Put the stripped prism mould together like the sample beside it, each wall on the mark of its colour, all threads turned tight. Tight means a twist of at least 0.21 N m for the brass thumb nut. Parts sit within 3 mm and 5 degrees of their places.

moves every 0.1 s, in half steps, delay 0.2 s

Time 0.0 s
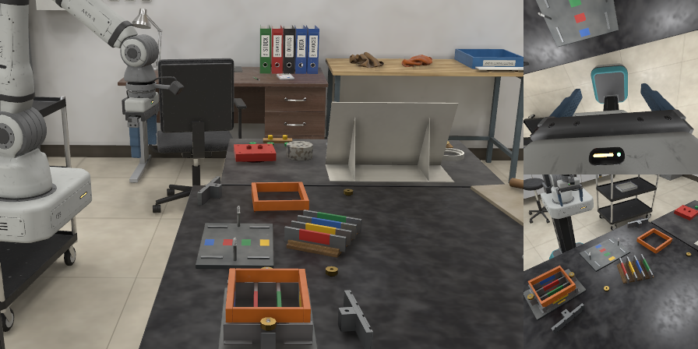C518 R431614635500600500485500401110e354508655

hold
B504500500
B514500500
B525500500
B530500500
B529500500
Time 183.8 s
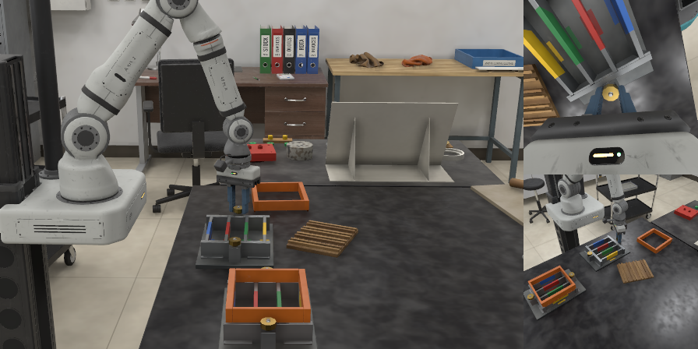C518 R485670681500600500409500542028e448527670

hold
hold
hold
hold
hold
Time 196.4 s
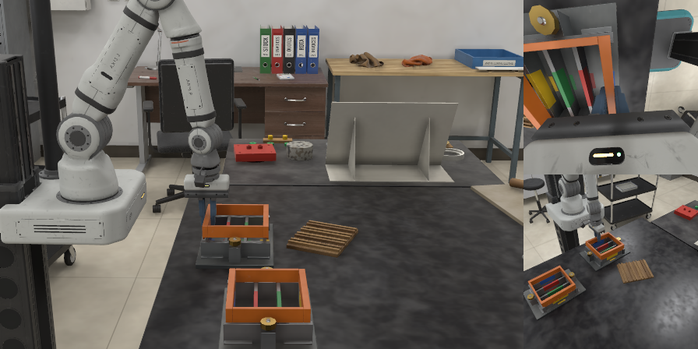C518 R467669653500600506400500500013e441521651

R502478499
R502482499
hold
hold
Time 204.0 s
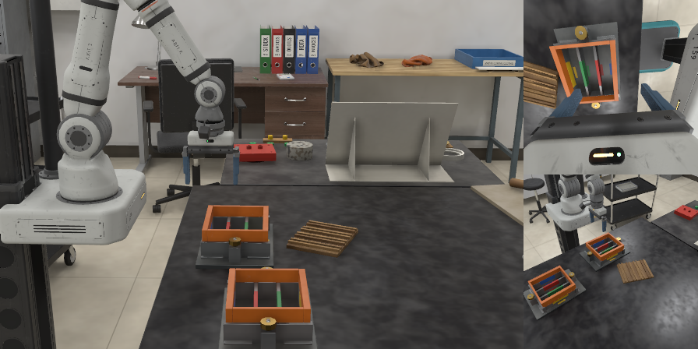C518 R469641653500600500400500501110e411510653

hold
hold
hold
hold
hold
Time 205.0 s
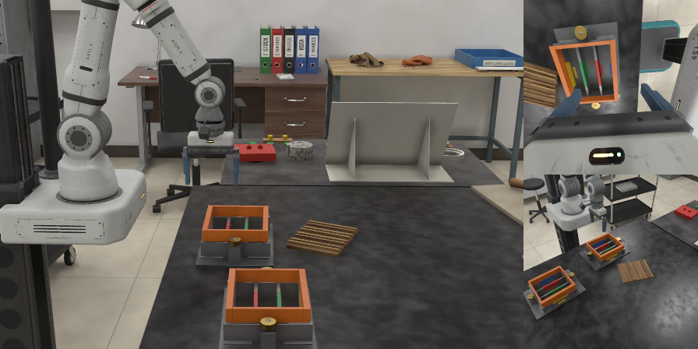C518 R469641653500600500400500501110e411510653

done
